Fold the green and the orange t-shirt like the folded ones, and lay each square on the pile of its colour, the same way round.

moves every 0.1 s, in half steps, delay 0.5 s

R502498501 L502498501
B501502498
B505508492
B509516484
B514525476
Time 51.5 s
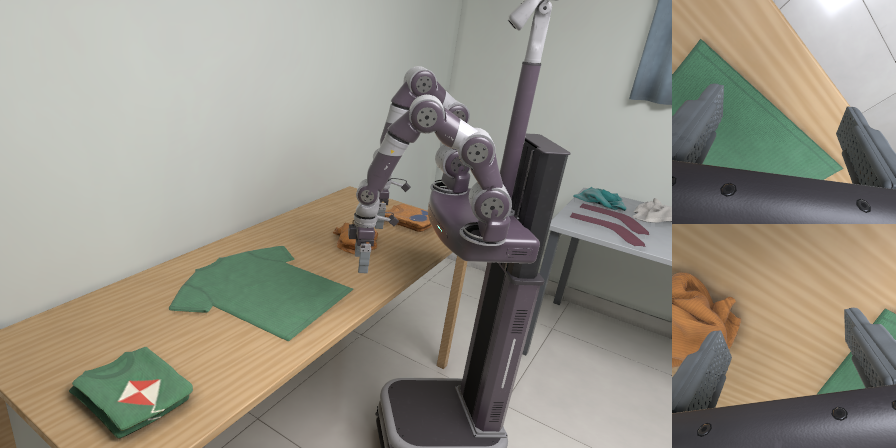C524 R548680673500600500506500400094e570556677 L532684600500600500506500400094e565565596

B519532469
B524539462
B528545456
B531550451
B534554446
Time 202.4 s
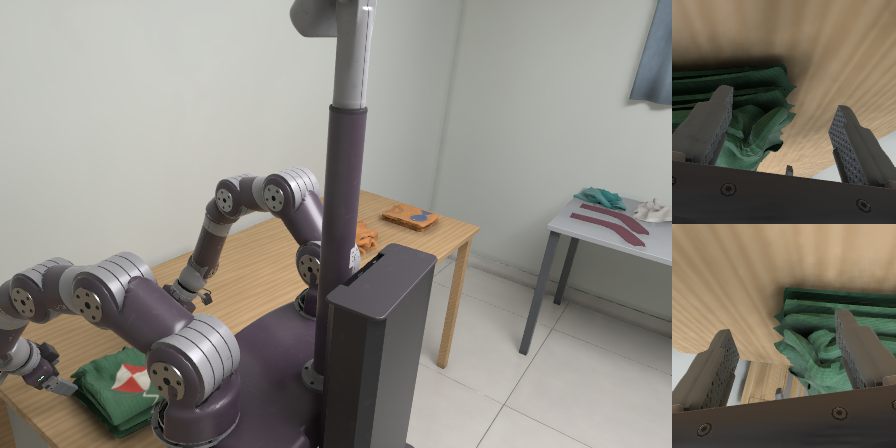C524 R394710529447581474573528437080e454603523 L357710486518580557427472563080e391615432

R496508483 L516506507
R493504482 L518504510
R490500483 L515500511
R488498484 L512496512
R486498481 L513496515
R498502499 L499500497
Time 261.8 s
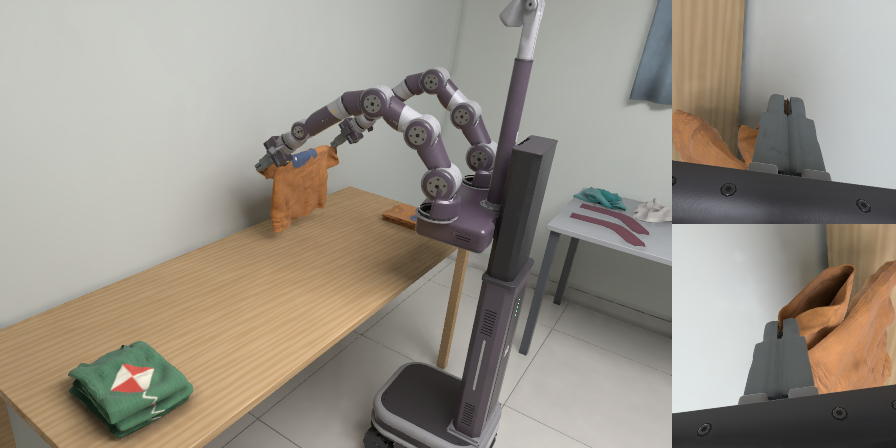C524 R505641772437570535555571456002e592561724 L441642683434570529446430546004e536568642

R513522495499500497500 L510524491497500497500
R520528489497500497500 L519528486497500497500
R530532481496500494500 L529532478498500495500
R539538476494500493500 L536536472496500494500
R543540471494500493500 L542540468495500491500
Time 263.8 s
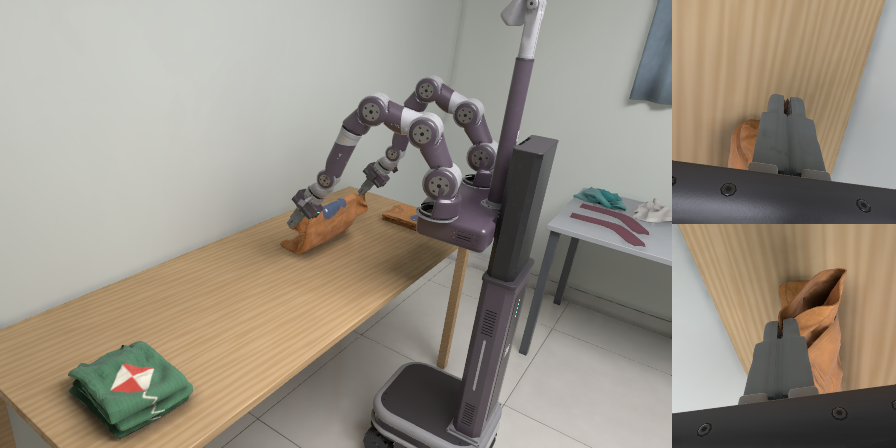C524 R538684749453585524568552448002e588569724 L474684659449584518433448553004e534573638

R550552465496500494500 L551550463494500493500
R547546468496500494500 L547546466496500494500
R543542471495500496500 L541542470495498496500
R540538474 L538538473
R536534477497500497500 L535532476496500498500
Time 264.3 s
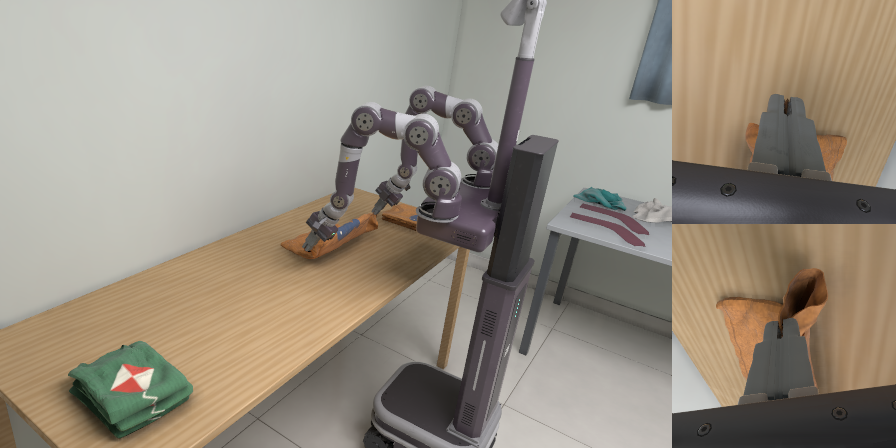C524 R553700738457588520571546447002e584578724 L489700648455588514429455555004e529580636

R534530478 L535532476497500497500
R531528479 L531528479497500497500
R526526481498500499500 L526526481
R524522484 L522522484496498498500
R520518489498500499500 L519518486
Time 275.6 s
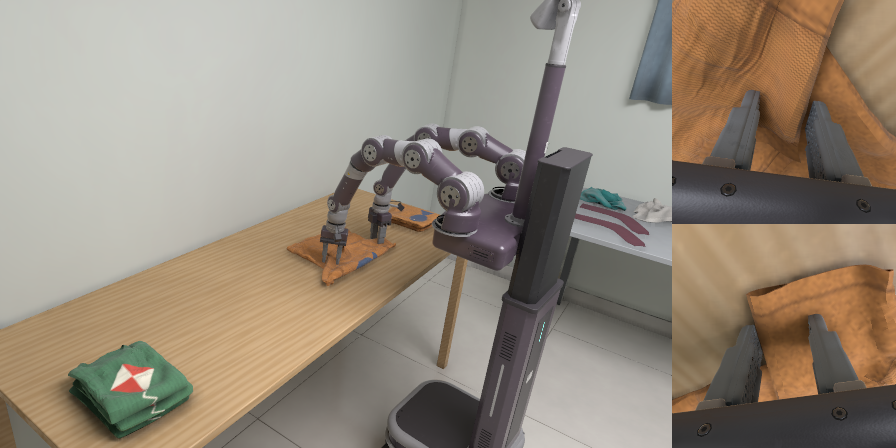C524 R556725726500600500550500414040e590608706 L510723673495600500401495510040e541607647

R507504494 L507500499
R507504494500500500494 L507500499500500500493
R508504492 L507500499
R505504493501500498495 L507500499500500500495
R506504492 L507500499
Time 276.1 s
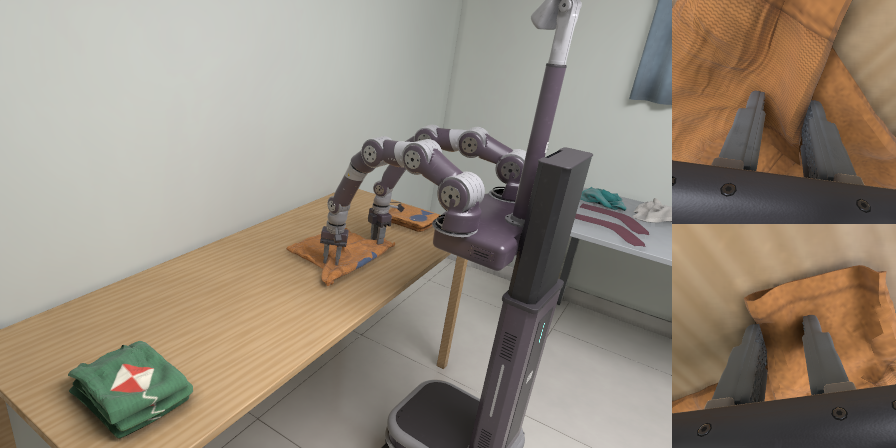C524 R556725726500600500550500414027e590609707 L510724672495600500401495510028e541608647

R505504493502500501494 L507500499500500500495
R508504492 L507500499
R507504494500500500497 L507500499500500500497
R508504492 L507500499
L505500498500500500497
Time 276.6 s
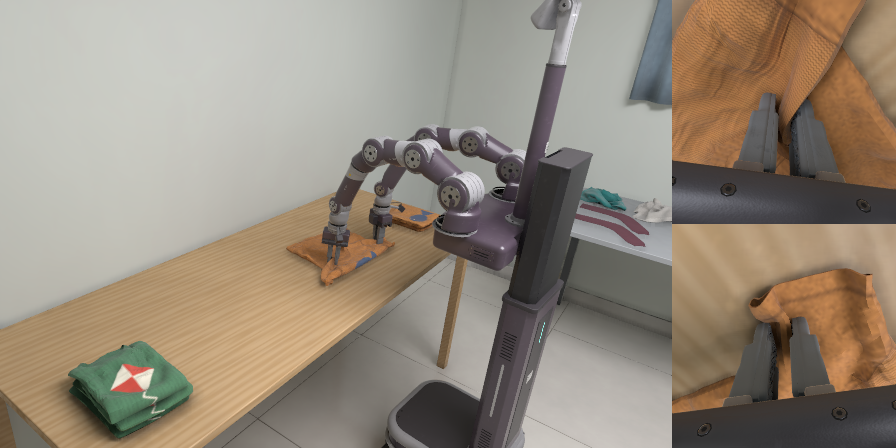C524 R557725725500600500550500414016e590609706 L512724672495600500401495510016e541607647

R505504493
R504504495 L503500499500500500504
hold
L501500498500500500495
hold
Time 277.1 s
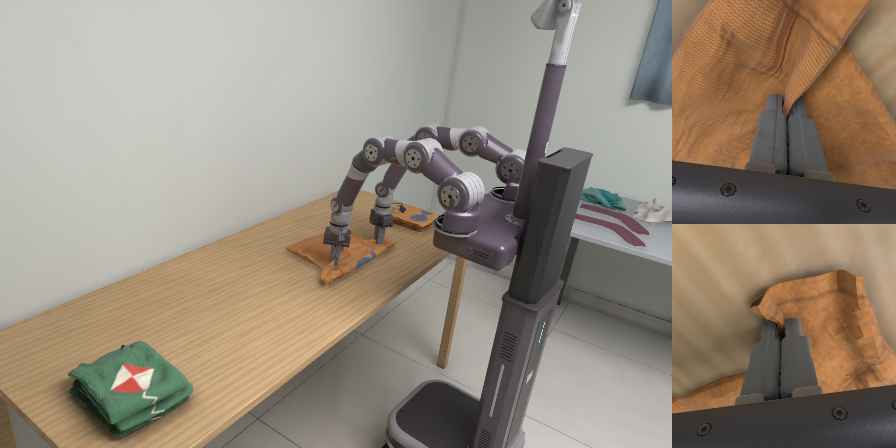C524 R558725724499600500550500414006e590608706 L513724672495600500401495510004e542607647

hold
hold
hold
hold
hold
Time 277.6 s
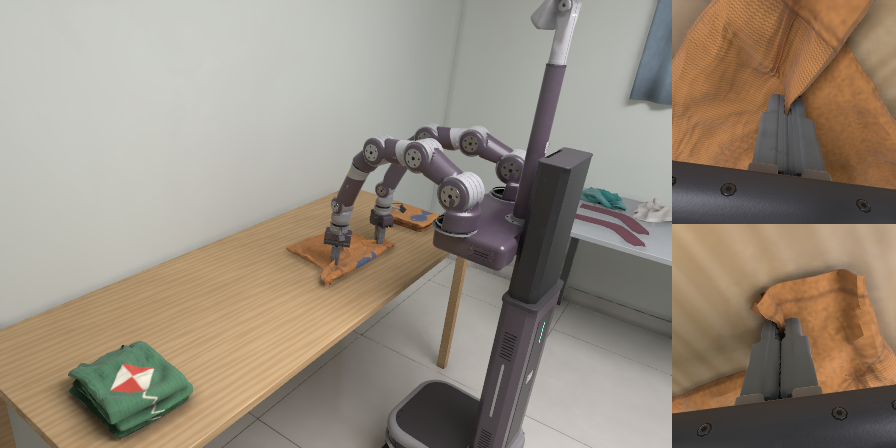C524 R558725724499600500550500414006e590608705 L513724672495600500401495510004e542607647

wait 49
R506496496502498501500 L503490499505500502500
R507486494503498503500 L503480497510502502500
R507476494503496508500 L507470494511506505500
R508468492505494509495 L510464491508506506500
R510466491507494509500 L513464490506508507500
R513470490506492507500 L516470489504510506500
R516474489506490507500 L518474488503514508500
R517478486506488507500 L520476485503516508500
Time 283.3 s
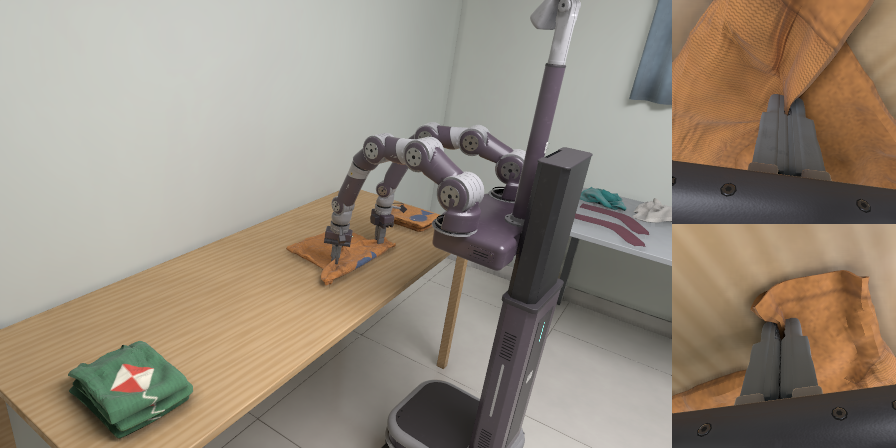C524 R558725724499600501551501414006e590606705 L514723672495600503401494510003e542604646

R520480485506486507500 L523476482503516508500
R522480484506484507500 L527478479503518508500
R523482482506484507500 L528480480503520508500
R523484482506484507500e518482488 L529484478503522508500
R526488481507482505500 L532488477502522510500
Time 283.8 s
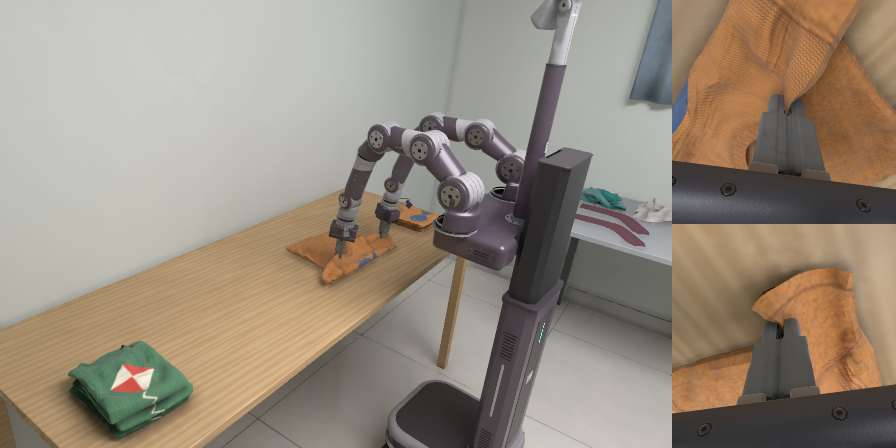C524 R561717721491599505556510418004e593596703 L517714670489599510402488518003e545594644

R527490479507482505500 L533490475502522510500
R527490479508482506500 L533490475500524511500
R527494479508480506500 L533494475500524511500
R526498481508480506500 L533498475501524512500
R527500479508480506500 L535502476502524510500
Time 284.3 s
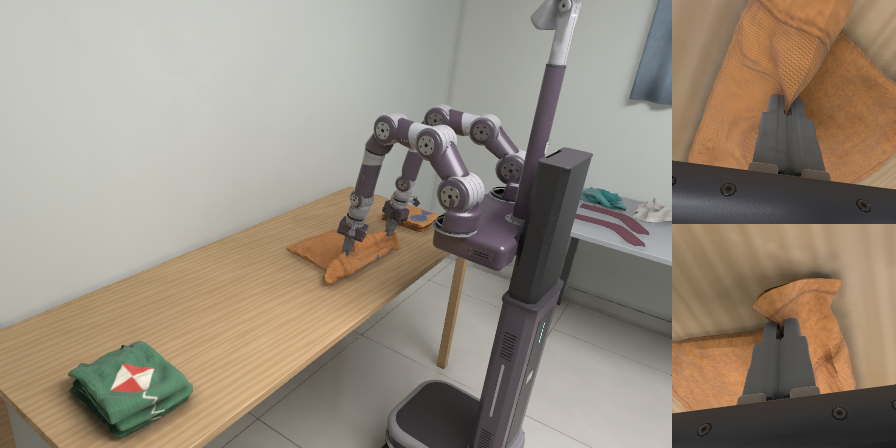C524 R566712718484598509565517426004e596589701 L523709665485598515407481532003e549587640

R527502479508482506500 L535504476500524509500
R525502478508482506500 L533504475500522511500
R525506478508482506500 L533508475501522512500
R524508480508484506500 L532510477501522512500
R523510482510484507500 L528514480501520512500
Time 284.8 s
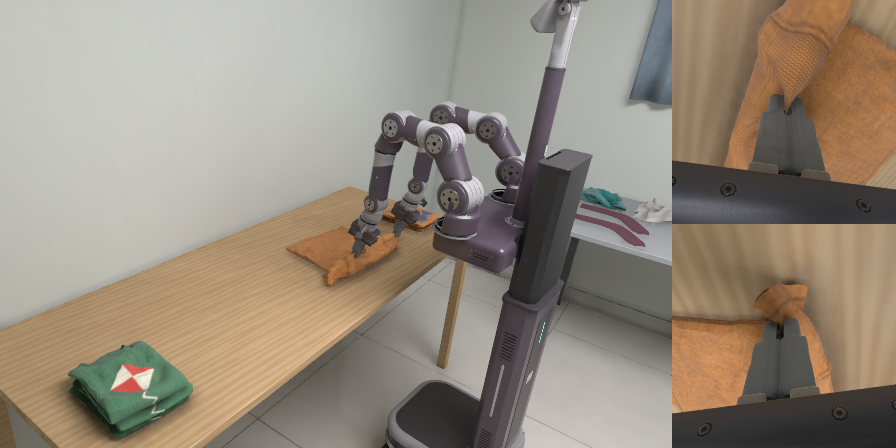C524 R573710712477596512576526441004e599586698 L532707658479596520420471552003e554584637

R522512484510486507500 L527516479500518509500
R522516485508486506500 L524518480502516510500
R519518486508488506500 L522518484502516510500
R515518487508490508500 L522522485502514510500
R514520489508492508500 L519524486502512510500
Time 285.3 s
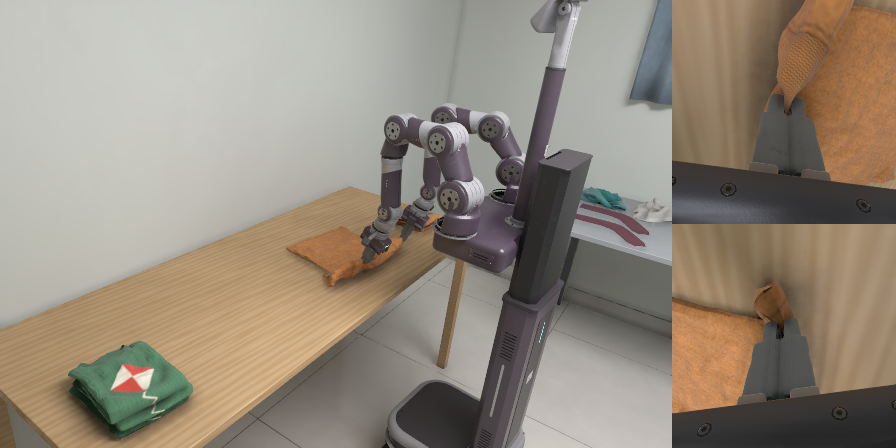C524 R579711707470594515583533455004e600588696 L539709653475593525433464566003e556586636

R510522491508492508500 L514526489504508511500
R509524493508494508500e498524499 L510530491505506509500e473558532
R507522494505496509500e497538503 L509526495506504507500
R506518496503498508500e491534507 L507522494504504506500
R505510498e491520505 L506512496
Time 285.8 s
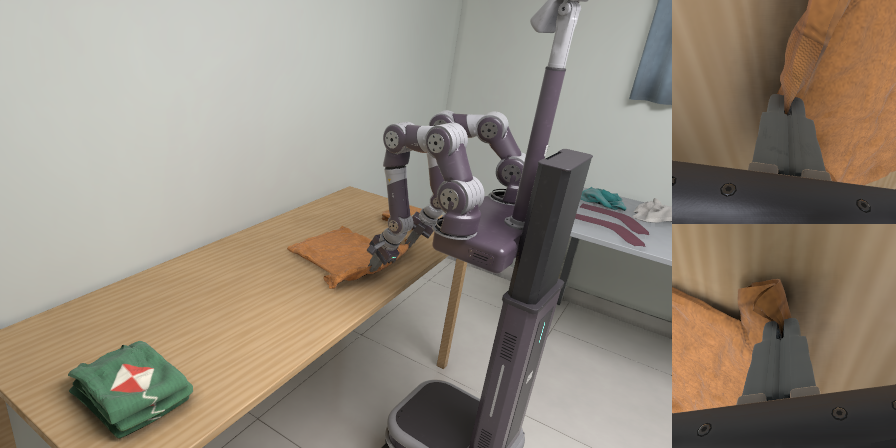C524 R584716703462591519585542469004e599594696 L546714648471590531449458575003e556594637

Re497504501
hold
L500498500
hold
R501500498501498498510 L500500500500500500510
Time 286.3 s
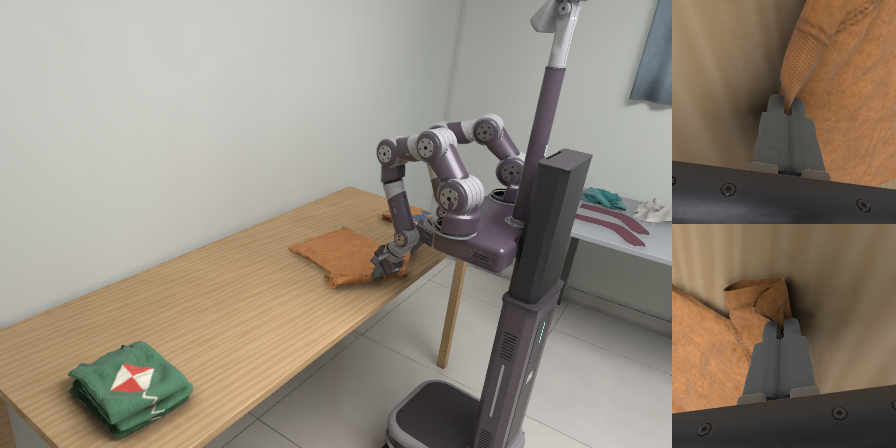C524 R586722702456587521583549475004e597604696 L548722646466587536456452576003e552606642

R501498498500498496505 L501500498497500497505
R503498499495500491500 L501498498494500493506
R504498500491500485507 L503498499487500490500
R504500500491500481515 L503498497482500486508
R504500500490500478500 L504498495481500483500
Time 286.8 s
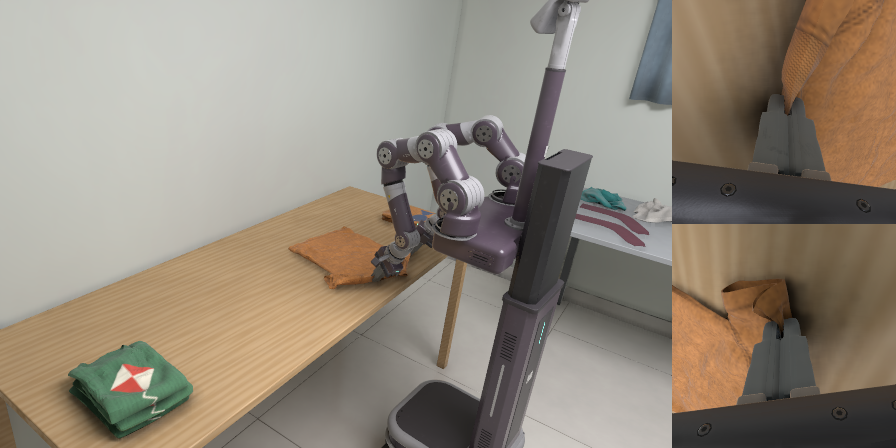C524 R586722702455587521583550475004e597605697 L549722646466587536457452576003e552607642

R505498498491500476517 L502500495483500484500
R508498497490500478500 L503500493485500485500
R511500496491500481500 L507500490484500487500
R515500496492500483500 L508500486486500487500
R518500495494500484500 L509500484488500488503
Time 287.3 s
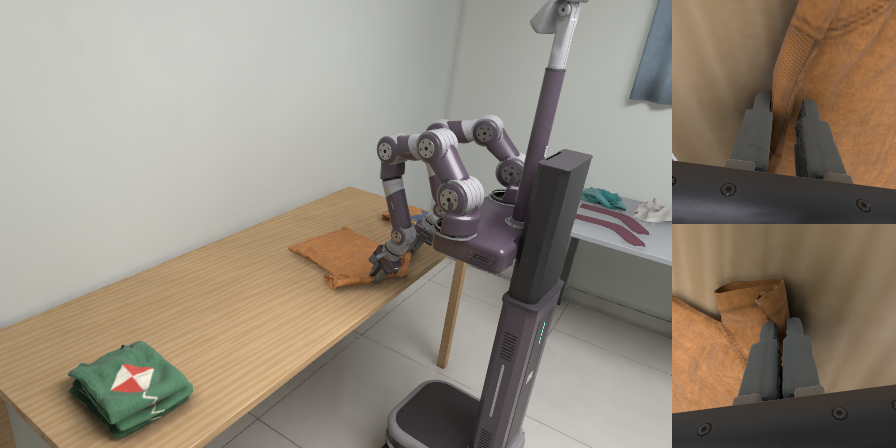C524 R587722702462591518587541474007e597601697 L549722646471591530454459579023e552603642

R518500493495500487500 L510500482489500491500
R521500492494500489500 L512500481489500491500
R521500492495500491503 L512500481492500492500
R521498492496502494500 L512498481493498495500
R524498491498502495500 L515498480495498496500
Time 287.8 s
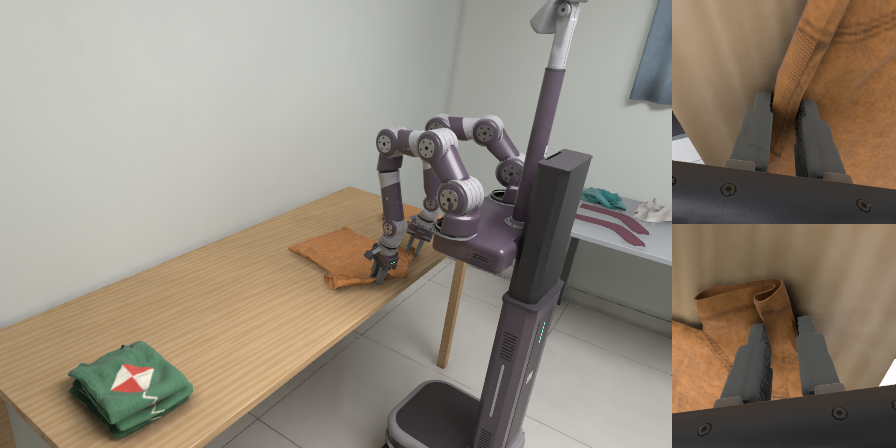C524 R588723701480598510593522471024e596597697 L550722644484597516450478583023e551598642

R524498491497504497500 L515496480497498497500
R521496492499504497500 L512496481499496497500
R518494495499506497500 L510494482498494499503
R514492497499508497500 L505492485498492499500
R510486502498510499504 L499486487500488500503
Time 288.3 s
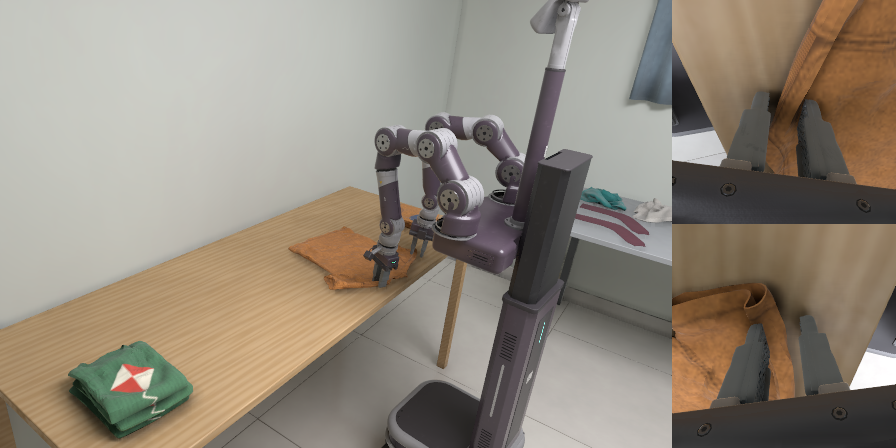C524 R594723699491599504595510470027e597596698 L552723639493600507448490585026e550597642

R505476509500516500500 L492474488500484500500
R499464513499522502500 L488464488501478498500
R495452517497528501503 L482452490501472498500
R493442521497532501505 L480442491500468500505
R490436522498534499500 L477436492500466500500
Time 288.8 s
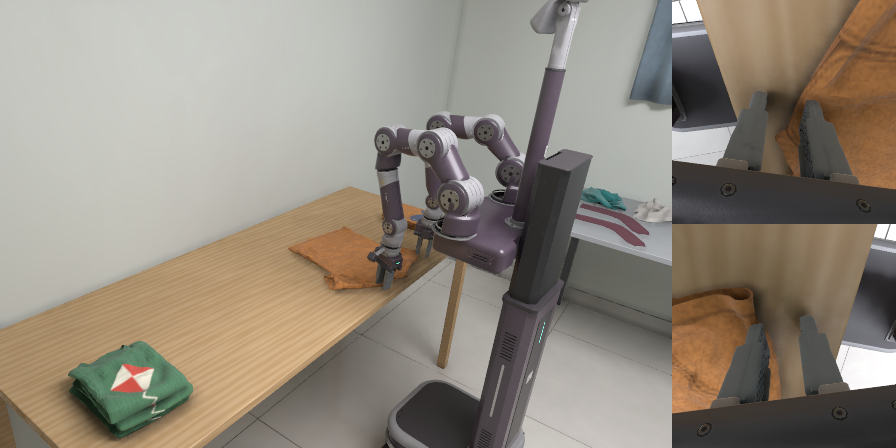C524 R599722698494600503593507465027e597595698 L555722634495600505444493582029e549596640

R490436522498534499503 L479436493501466498500
R489438521499534502500 L479438493501466498500
R490444518499530502500 L481444494501470498505
R494456515498522499500 L486456496500478500500
R496470509498516499500 L491470496500484500500
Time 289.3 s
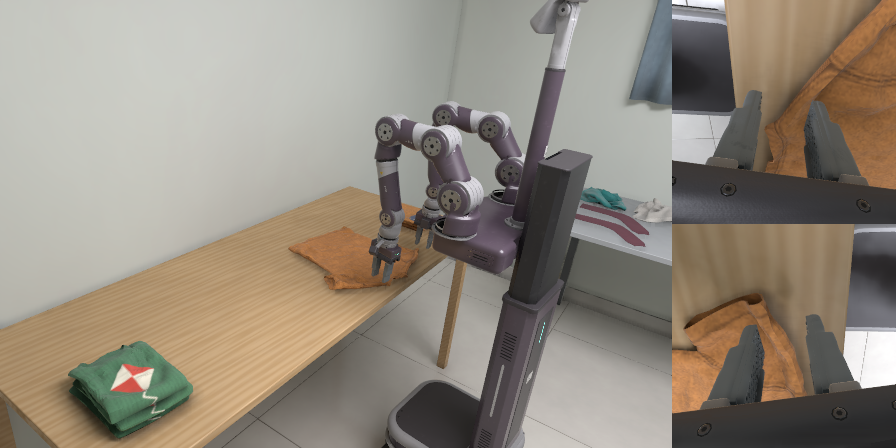C524 R598712702493600503584507446036e603584699 L551711632494600504428493569037e549585634

R498484505 L496484498
R499494502500502500503
hold
R503500499
hold
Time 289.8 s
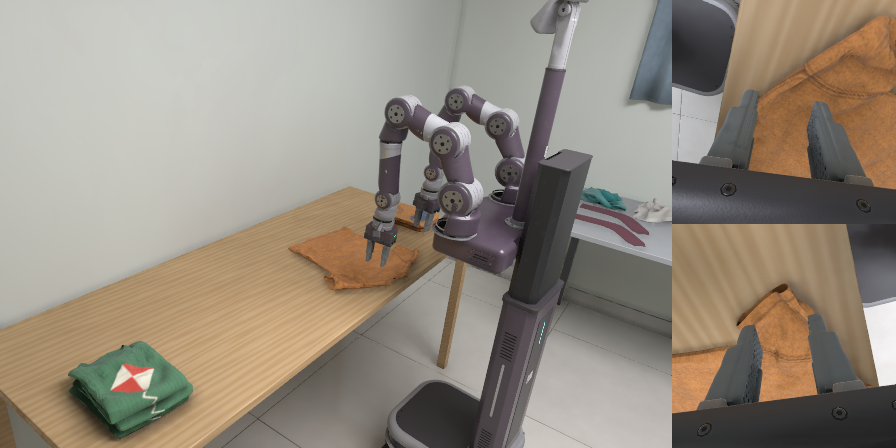C524 R595697707494600504566507425039e610571697 L546697630494600504412493546042e554570625

hold
hold
B501499503
B504495513
B509489528
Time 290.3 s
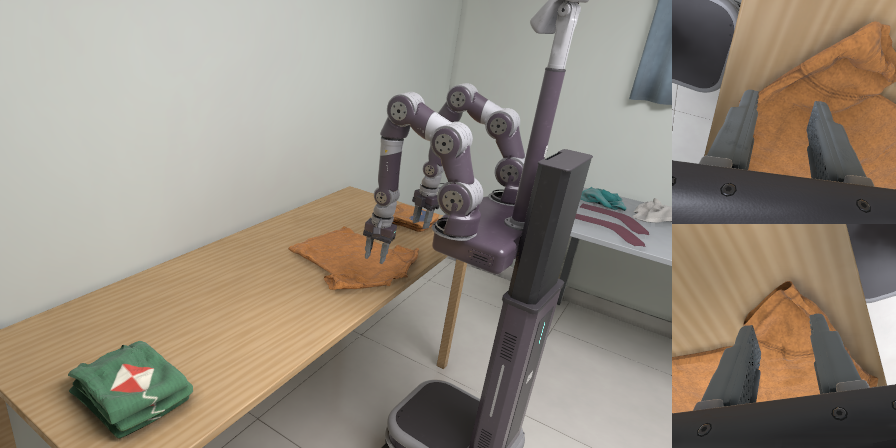C524 R594695707494600504563506423042e611570697 L545695630494600504410493543042e555568624

B513483543
B517479555
B521476564
B523473571
B524472575
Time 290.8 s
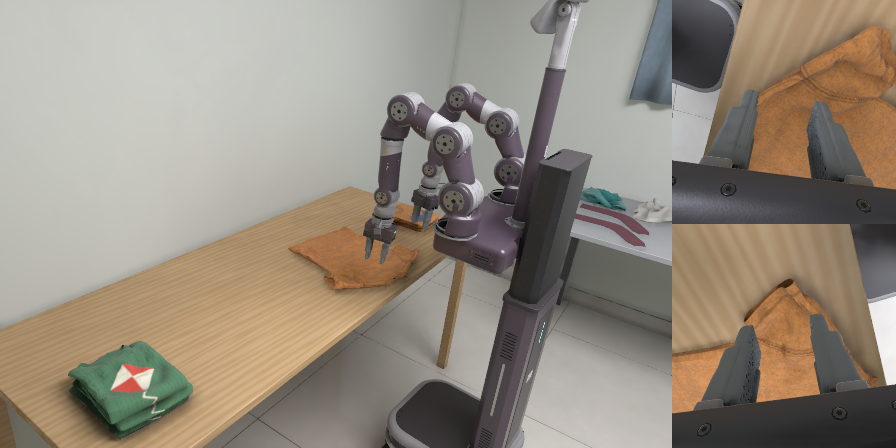C524 R592695707494600504565507425042e610570697 L545695629494600504409493541042e555568624

B524472576
B524473573
B522475567
B518478558
B514482547
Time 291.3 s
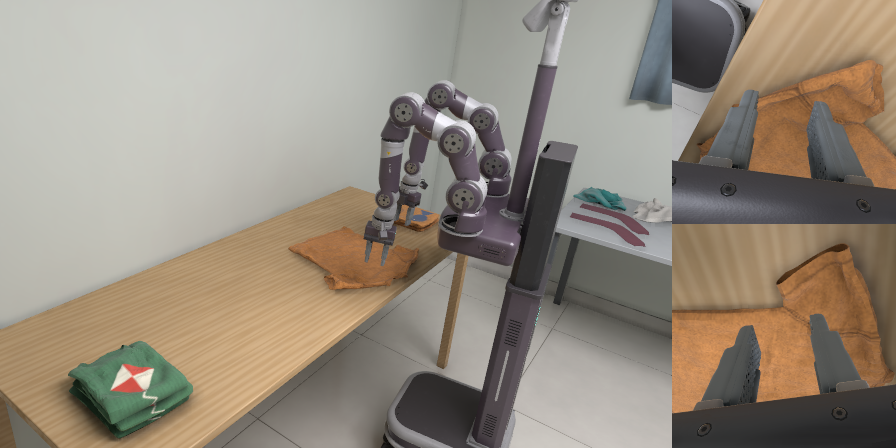C524 R574695712494600502580506441042e595570704 L545695625494600502402493520042e555568621

B510487533
B506493518
hold
hold
hold
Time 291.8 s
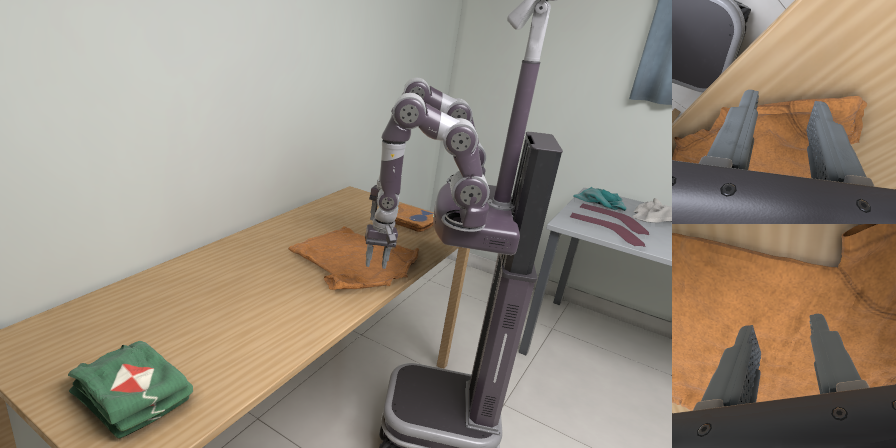C524 R553695711493600500592506462042e574570709 L546695619493600500400493496042e557568618

hold
hold
R497500501500504500500 L499500502
R492498499499508502500 L499500502
R485498495497512501500 L497502503502496501500
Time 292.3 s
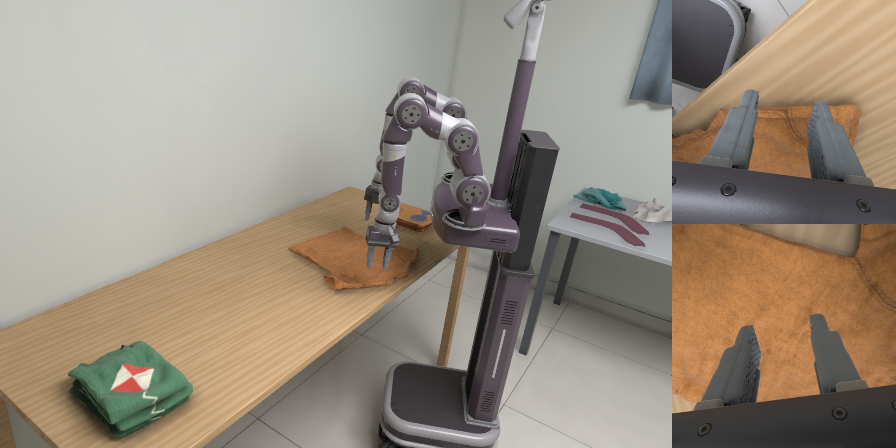C524 R549695710493600500594506466042e569570709 L546695618493600500401493491042e557568617

R476498494497518501500 L494502504502494501500
R468500493496524500500 L491504505500492500500
R461498494495530502500 L489506506501492498500
R456498492495534502500 L486508507501490498500
R454498491494536504500 L486510507500490500500
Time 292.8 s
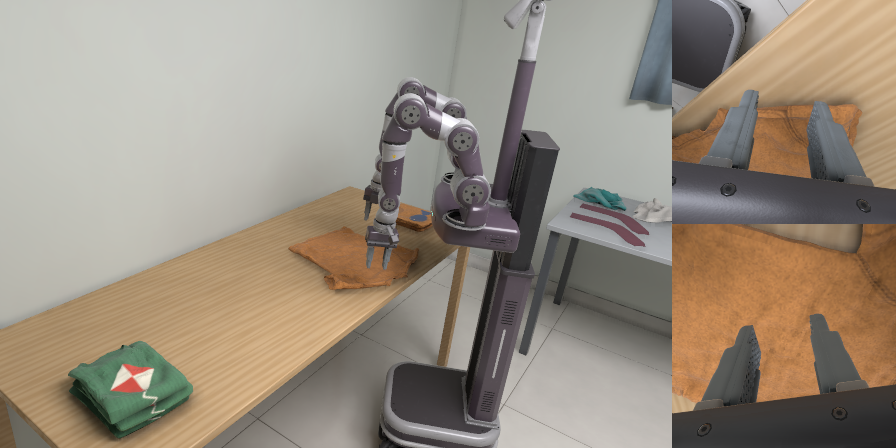C524 R548695709493600500592507463042e569570709 L546695618493600500401493491042e557569618

R454500491494536504500 L485510509500488500500
R451498492495536502500 L485510509501488498500
R449498491495538502500 L483508510501488498500
R451498492496538505500 L483510508501488498500
R452500490496536505500 L481510509502486501500
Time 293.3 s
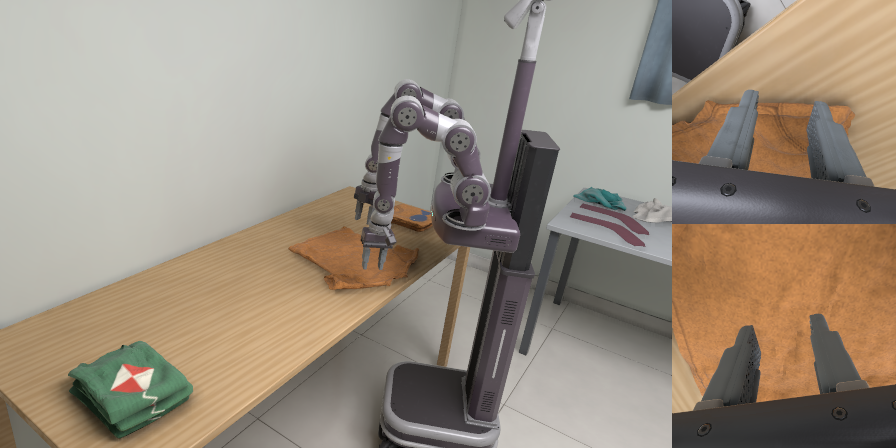C524 R539695708492600498582506443042e566572708 L543697620494600501401494484042e555570618

R452500490494536504500 L481510509502486501500
R449498491494536504500 L480512511501486498500
R449498491496536505500 L477512512501484498500
R449500491496536505500 L475514513501484498500
R452500490496536505500 L475514513500484500500e487518510
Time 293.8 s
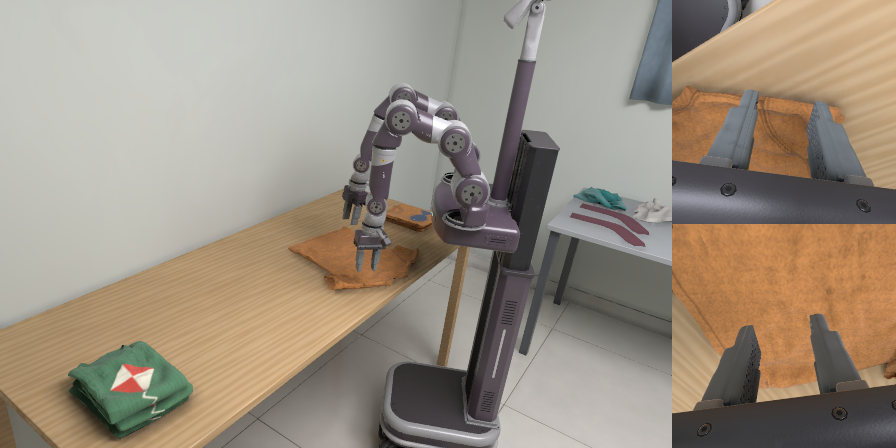C524 R524696705488599497555504417042e562575707 L537700622496600500404496472042e552574620

R456500492497534503500e492512494 L475514513500482500500e492520509
R460500491498532504500e484518491 L476512511500482500500
R462502492498530504500 L477512512501482498500
R462506492498530505500 L477514512501484498500
R464512493499530506500 L477514512500484500500
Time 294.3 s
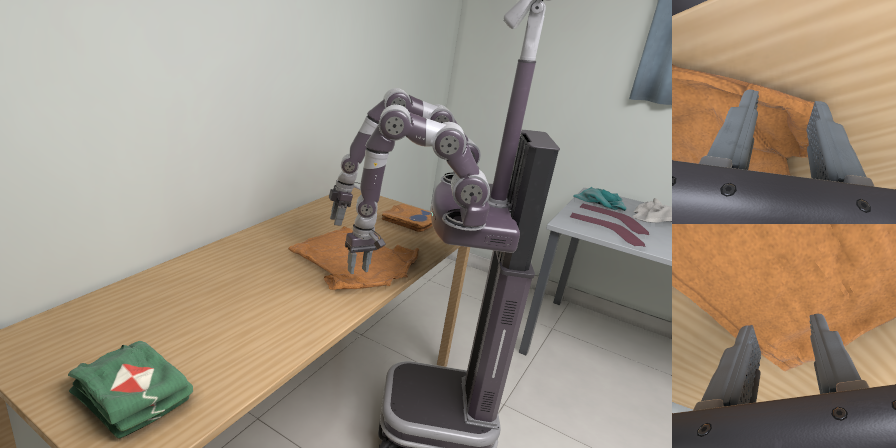C524 R512696703485599497528502404042e557579705 L532704625497600501408497460042e548578622

R461514494500532504500 L477512512500484500500
R461516494500532504500 L478512510500484500500
R462518492502534505500 L480512511501486498500
R462520492502534505500 L483510510501488498500
R464522493502534505500 L485508509500488500500
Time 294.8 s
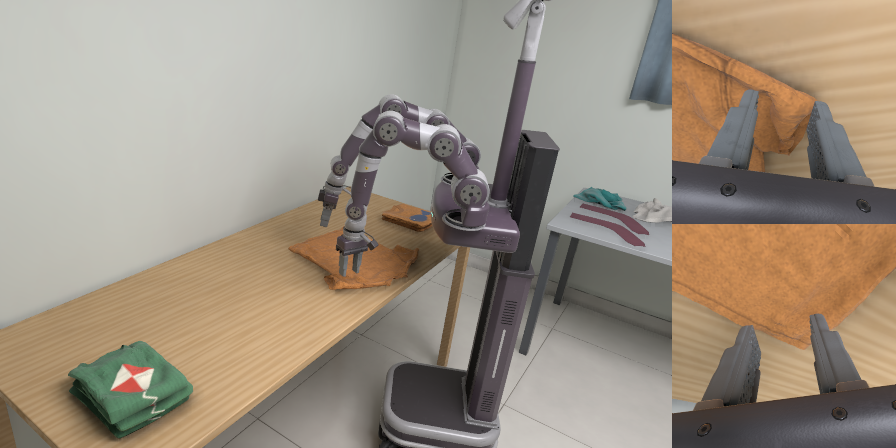C524 R500698700481598500496500400042e554585703 L524708628498600500417499445042e545583624

R466524494502534505500 L486508507500488500500
R466524494502532505500 L486506507500490500500
R468522493502530505500 L489506506500492500500
R470522493502528505500 L493504506500494500503
R474520495500526504500 L497502503
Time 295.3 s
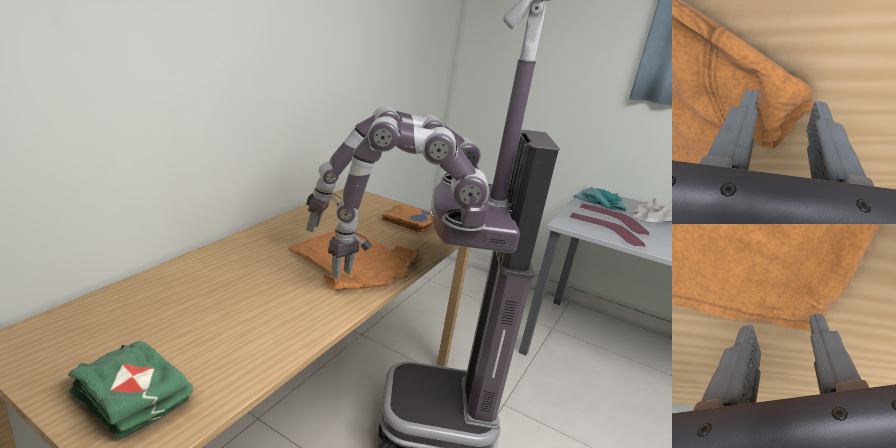C524 R489703698479598508467500406042e549594699 L519712631500600500424500434042e542588626

R477518497500522504500 L499500502500498500500
R482516496501518503500
R486514496501516503500
R490508498501512503500
R494504499
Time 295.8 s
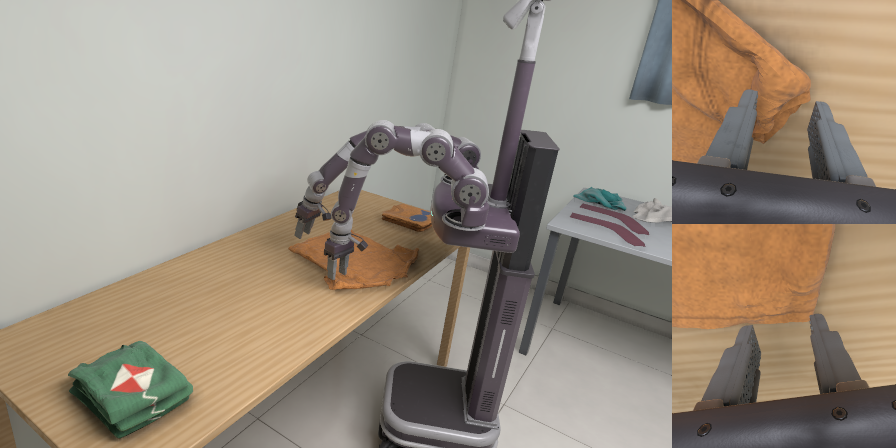C524 R480710697480597515442501419042e546608696 L515714632500600500430500429045e540591627

R500502500500502500500
hold
R502498501
hold
hold
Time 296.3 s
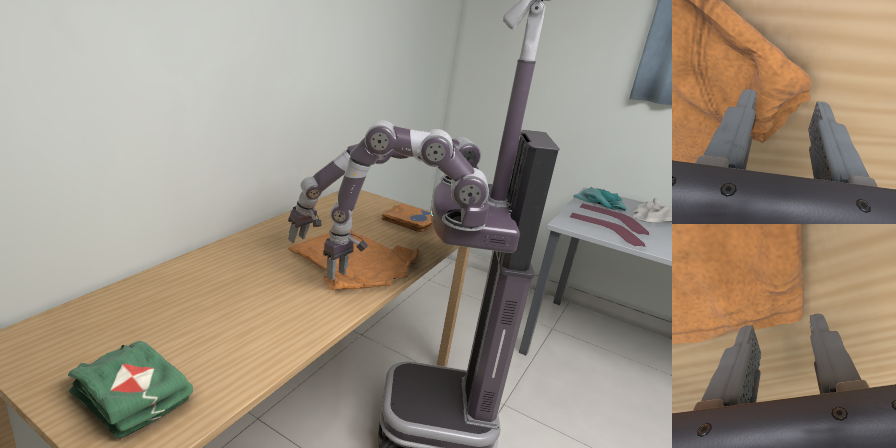C524 R476714696480596519431500428042e544619694 L515714632500600500430500428045e540591627

R504502502 L502504501
R503508503 L504510502
R505514504498500499500 L504514502
R504514506 L504516502500500500497
R504516506498500499500 L505518502
R504520506498500499500 L507520503
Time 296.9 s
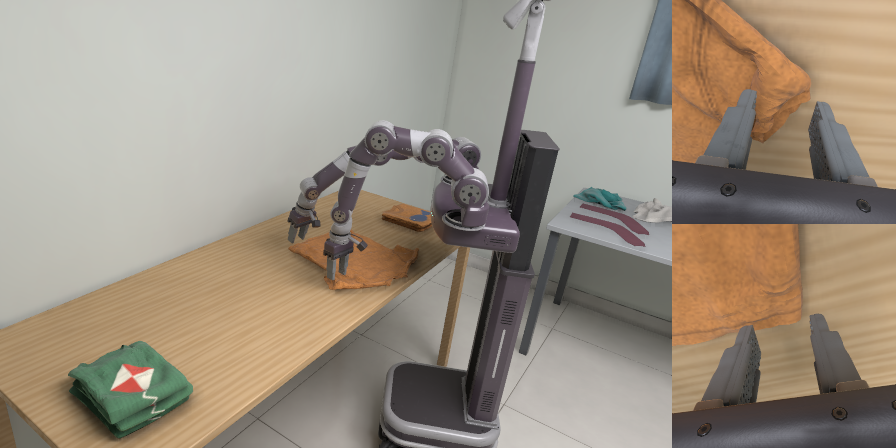C524 R476714696481596519430500428042e544620694 L515714632500600500430500428045e540591627

R505520504497500497500 L505520504
R505520504 L505520502
R504518506498500499500 L504518502
R504516506498500499500 L504518502
R505514504 L505516502
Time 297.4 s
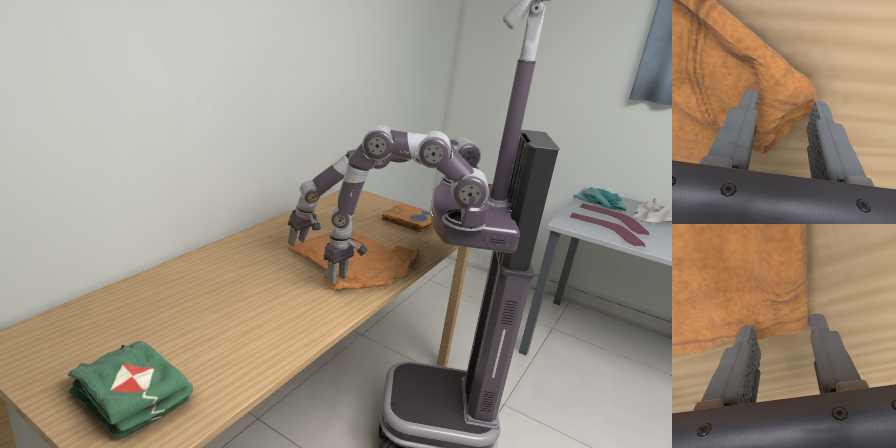C524 R476718697482597518430500428042e544623695 L516719633500600500430500428042e539595628

R503510503498500499497 L504510502
R504506502498500499496 L504506502
R504500502500500500495 L504506502500500500493
R505500504 L505506502
R507500505500500500494 L508506506500500500490
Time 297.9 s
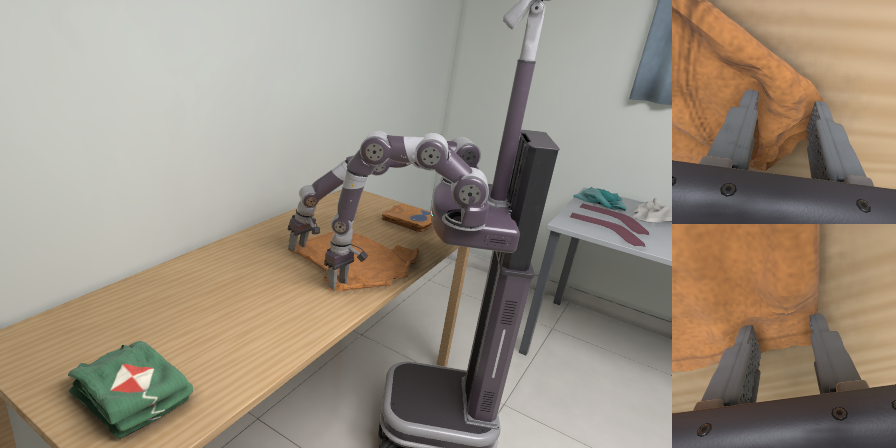C524 R476724698484597516430500428042e544630696 L517724633500600500430500428042e537600629

R507500505 L510504507500500500490
R508500506500500500495 L510504507500500500490
R508500508 L510506507
R508500508500500500494 L508506506501500498490
R508500506 L510504507501502498490
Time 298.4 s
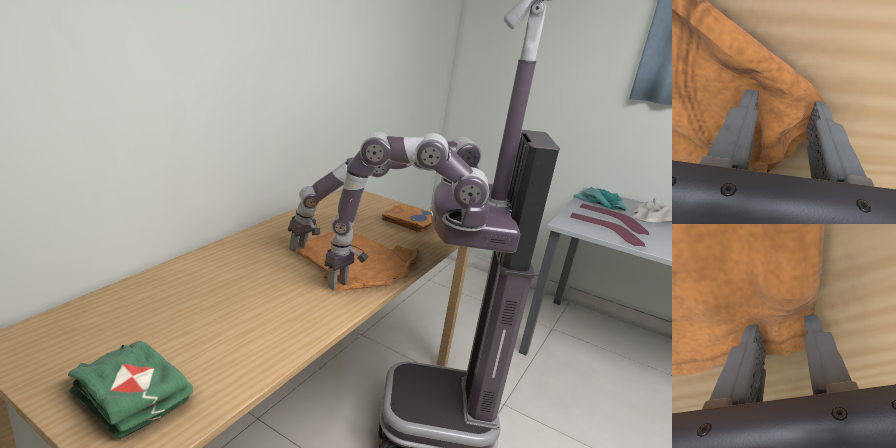C524 R477725699484597516430500428028e544632697 L517724633500600500430500428042e537601629

R507502505500500500494 L508506506500500500490
R507500505 L510506507
R508500506500500500496 L511504505499500497495
R508500508 L511506505
R507502505 L508506506
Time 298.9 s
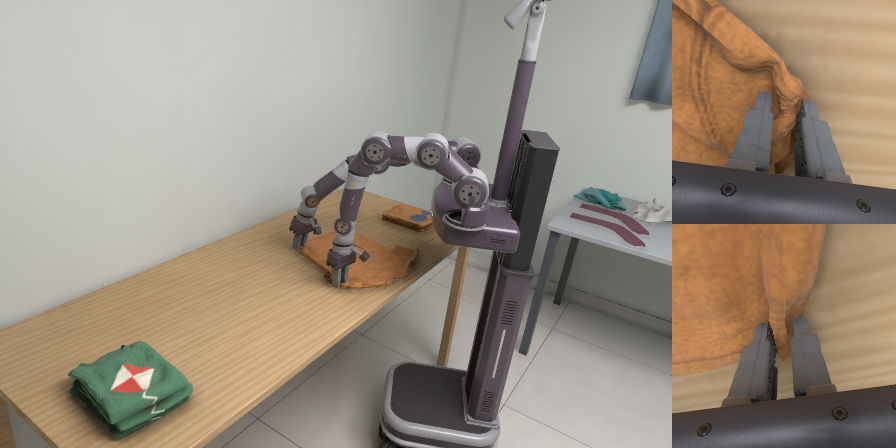C524 R478725700484597516430500428017e544629697 L518724635500600500430500428022e538600630

L509504504500500500500
hold
R504500502
R504500502500500500495 L506506501501500498495
hold
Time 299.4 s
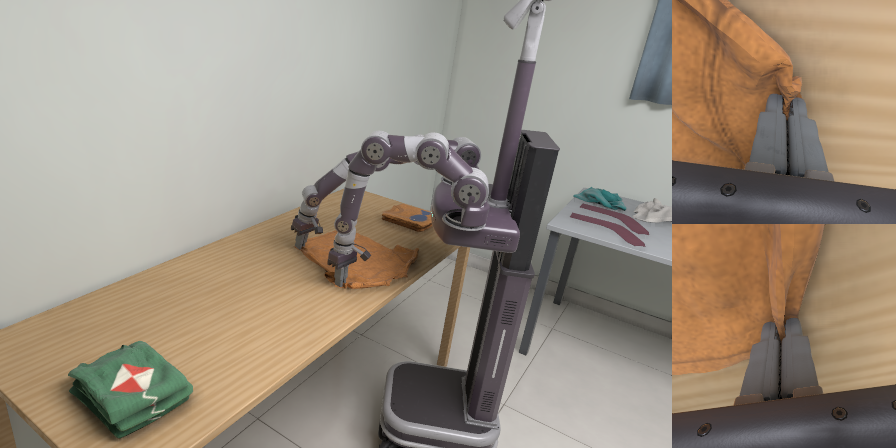C524 R479725701484597516430500428006e544627698 L519724636500600500430500428006e538600631

hold
hold
hold
hold
hold
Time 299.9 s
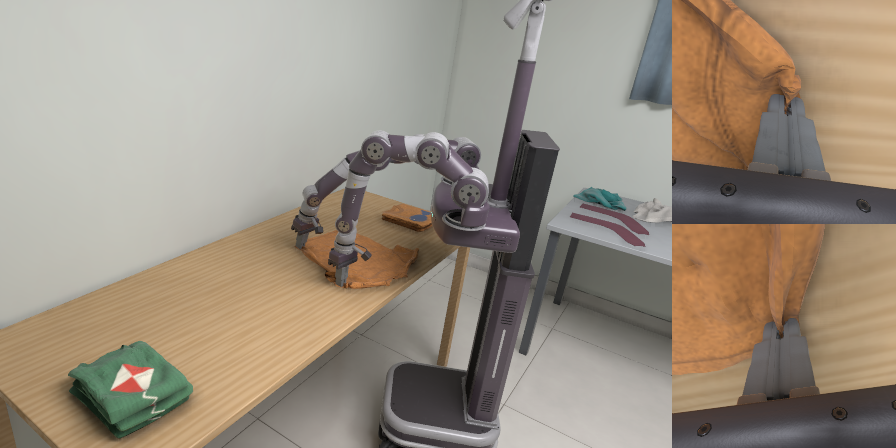C524 R480725701484597516430500428003e544626698 L519724637500600500430500428003e538600632

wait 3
R502498501499500502500 L506496501497500501500
R502494501497500503500 L506488501497500503500
R504490502496498505500 L504480502496500505500
R504486502496498505500 L503474503496500505500
R504486500496498505500 L507470505494500504500
R504484502493498506500 L508470506493500506500
R503484503493498506500 L511470509493500506500
R505486504493498506500 L513468510493500506500
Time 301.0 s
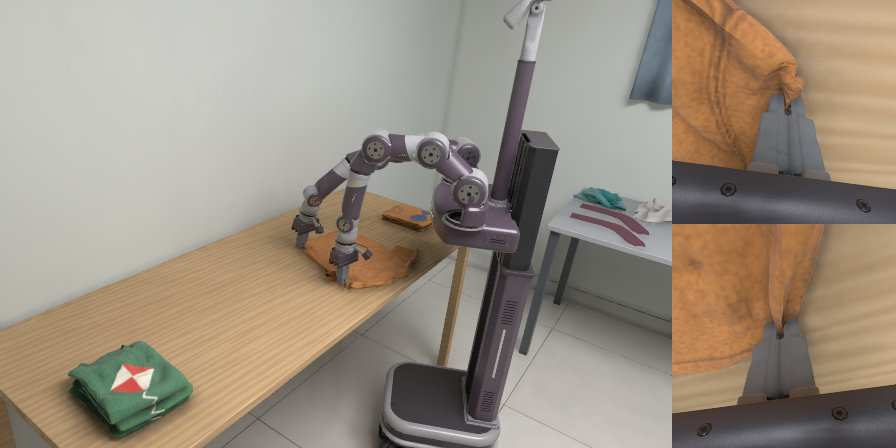C524 R480725702483597515430499428003e544625698 L520724637499600499430499428003e539599632

R505486502493498506500 L516468513492500508500
R505484502492498508500 L517468516492500508500
R507484503492498508500 L522470520492500508500
R508486506492496508500 L523472521492500508500
R508488506492496508500 L526474525492500508500
